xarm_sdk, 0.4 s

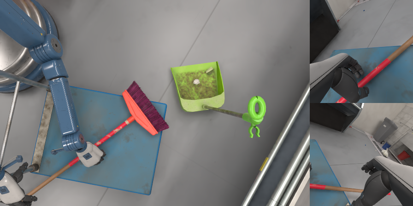R 824 124 411, 0 0 -100, 100 0 0, 136, tips 21 -15 175, 30 148 177, 6 149 178, -18 150 173, -40 147 146. L 761 366 186, -22 -10 -97, -94 -25 23, 47, tips 21 -33 177, 30 -103 177, 6 -100 177, -17 -101 173, -39 -101 155. Camera 697 758 1619, -7 2 -100, 25 97 0
right.set_servo_cartesian([824.1, 123.7, 410.5, -179.9, 0.1, 89.9])
right.set_gripper_position(850)
right.move_thumb(21.2, -15.5, 175.3)
right.move_index(29.9, 148.4, 177.0)
right.move_middle(5.6, 149.1, 178.0)
right.move_ring(-17.8, 149.7, 172.7)
right.move_little(-39.9, 147.0, 145.9)
left.set_servo_cartesian([760.9, 366.4, 186.0, 166.5, -2.1, -74.7])
left.set_gripper_position(293)
left.move_thumb(21.3, -33.5, 176.5)
left.move_index(29.8, -103.3, 176.9)
left.move_middle(5.7, -100.3, 176.6)
left.move_ring(-17.4, -101.4, 172.7)
left.move_little(-39.1, -101.0, 155.0)

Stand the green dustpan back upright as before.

right.set_servo_cartesian([824.0, 123.9, 410.4, -180.0, 0.1, 89.9])
left.set_servo_cartesian([762.0, 366.6, 240.9, 166.5, -2.1, -74.8])
left.set_gripper_position(476)
left.move_thumb(21.3, -15.4, 176.5)
left.move_index(29.7, -115.3, 177.9)
left.move_middle(5.7, -115.4, 177.4)
left.move_ring(-17.4, -118.7, 172.6)
left.move_little(-39.1, -119.5, 155.0)
